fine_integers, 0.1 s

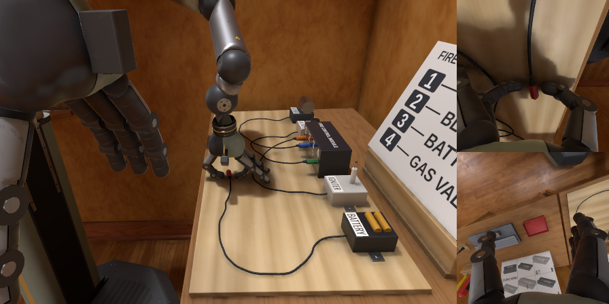R 497 -408 315, 0 0 -100, 0 100 0, 126, tips 0 -75 145, 23 74 147, 0 74 147, -23 74 147. L 448 136 0, 1 11 -99, -99 -15 -3, 25, tips 0 22 128, 23 -102 129, 0 -21 130, -23 -101 131. Base. Camera 652 -559 452, -25 85 -46, 96 27 -3
49664,-40789,31518,0,-31399,-34,12610,0,-7531,14509,2303,7364,14674,0,7364,14674,-2303,7364,14674,44826,13588,25,-23122,19793,957,2538,0,2190,12809,2303,-10244,12916,0,-2119,13042,-2303,-10102,13066,0,0,0

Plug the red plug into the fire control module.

49682,-40784,31521,1,-31395,-20,12610,0,-7529,14510,2303,7361,14675,0,7361,14675,-2303,7361,14675,44834,13565,-71,-23193,19754,920,2119,0,1890,12910,2303,-10325,12886,0,-1769,13043,-2303,-10326,12846,19,5,-1
